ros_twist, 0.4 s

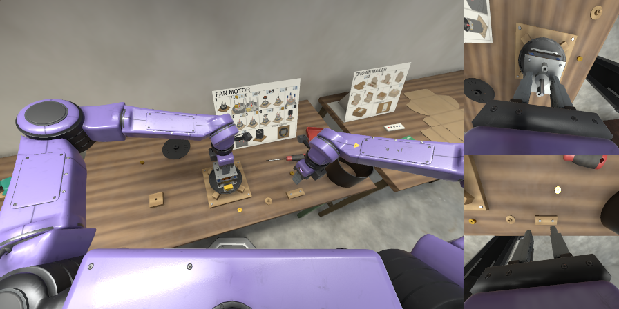R 378 -260 149, 0 -1 -100, 44 -90 1, 36. L 415 30 170, 0 0 -100, -97 -26 -1, 38. Base. Head 0 57. Camera 120 0 714, 54 0 -84, 0 -100 0

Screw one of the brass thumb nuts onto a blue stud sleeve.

right_twist: {linear: {x: -0.060, y: 0.164, z: -0.061}, angular: {x: 0.00, y: 0.00, z: 0.99}}
right_gripper: {position: 0.036}
left_twist: {linear: {x: 0.012, y: 0.059, z: 0.115}, angular: {x: 0.00, y: 0.00, z: 0.00}}
left_gripper: {position: 0.038}
cmd_vel: {linear: {x: 0.000, y: 0.000}, angular: {z: 0.000}}
head: {pan: 0.00, tilt: 0.00}
